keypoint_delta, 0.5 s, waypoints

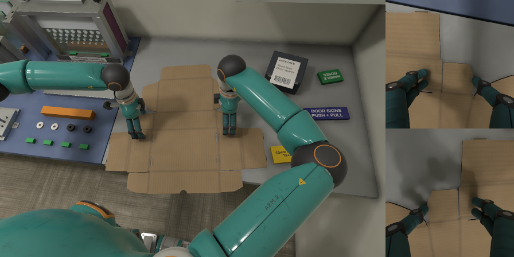R 59 704 358, 0 100 -10, 0 -10 -100, 82, tips 0 -50 146, 12 49 147, -12 49 147. L -241 705 355, 1 100 -9, 0 9 100, 84, tips 0 51 145, 12 -49 147, -12 -49 147. Base. Camera 1505, -8 90 42, 100 8 0

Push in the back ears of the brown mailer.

R495501476493501500507498492t500501500i500500500m500500500 L495500455495499494508499504t500499500i500500500m500500500 B500500500
